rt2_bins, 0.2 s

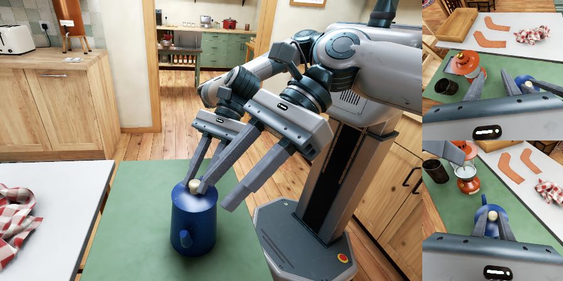R 716 99 182, 60 32 -73, 46 -89 0, 28. L 735 228 286, 71 -1 -71, -2 -100 0, 49. Camera 884 441 529, -43 -74 -52, -88 47 6

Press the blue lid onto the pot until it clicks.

0 128 128 128 127 128 128 218 128 128 128 128 128 128 158
